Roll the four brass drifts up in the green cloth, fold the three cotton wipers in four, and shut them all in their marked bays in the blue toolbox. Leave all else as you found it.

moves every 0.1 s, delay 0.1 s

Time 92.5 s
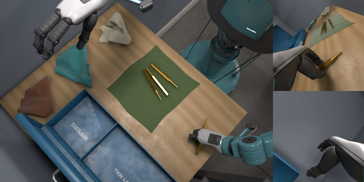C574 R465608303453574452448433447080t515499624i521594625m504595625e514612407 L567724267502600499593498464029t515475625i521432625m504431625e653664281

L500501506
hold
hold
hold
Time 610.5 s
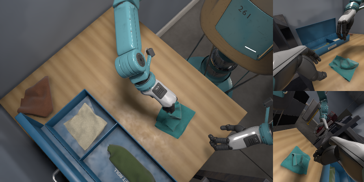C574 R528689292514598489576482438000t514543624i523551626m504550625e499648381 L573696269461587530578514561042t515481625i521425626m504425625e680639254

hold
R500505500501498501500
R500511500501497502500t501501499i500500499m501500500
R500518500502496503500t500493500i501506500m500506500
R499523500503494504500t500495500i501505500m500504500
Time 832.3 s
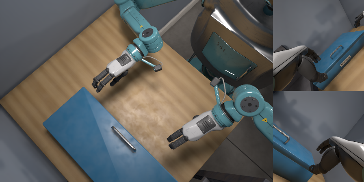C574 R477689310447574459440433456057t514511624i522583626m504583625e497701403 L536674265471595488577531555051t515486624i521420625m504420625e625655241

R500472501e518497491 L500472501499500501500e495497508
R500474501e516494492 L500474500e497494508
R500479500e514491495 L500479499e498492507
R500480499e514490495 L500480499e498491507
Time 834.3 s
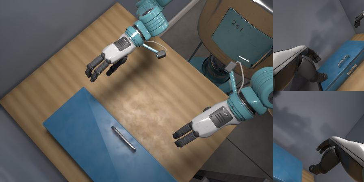C574 R476664310446574459441433456057t514511624i522583626m504583625e517693395 L536649265471595488577531555051t515486624i521420625m504420625e622650251

hold
hold
hold
hold
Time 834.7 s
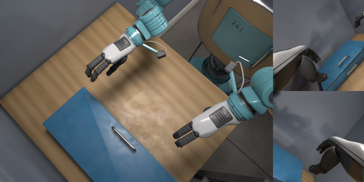C574 R476664310446574459441433456057t514511624i522583626m504583625e517693395 L536649265471595488577531555051t515486624i521420625m504420625e622649251

hold
hold
hold
hold
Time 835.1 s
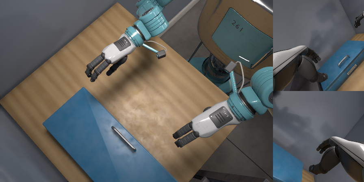C574 R476664310446574459441433456057t514511624i522583626m504583625e517693395 L536649265471595488577531555051t515486624i521420625m504420625e621649251

done
